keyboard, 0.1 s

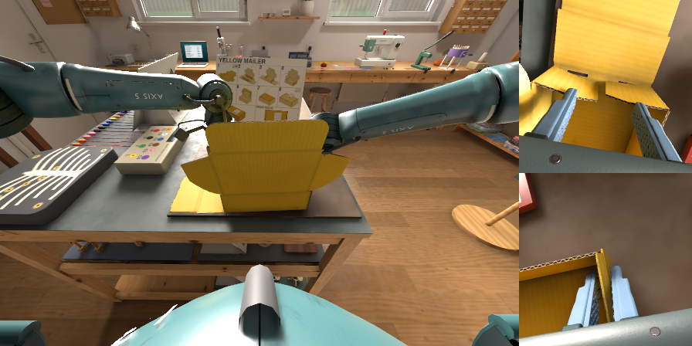R 121 344 410, -2 85 52, 100 0 4, 14. L -90 319 360, 0 100 1, -3 -1 100, 63. Base. Head 0 42. Camera 407, 0 67 74, 100 0 0

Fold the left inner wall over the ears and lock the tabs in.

R> x6 L> z3
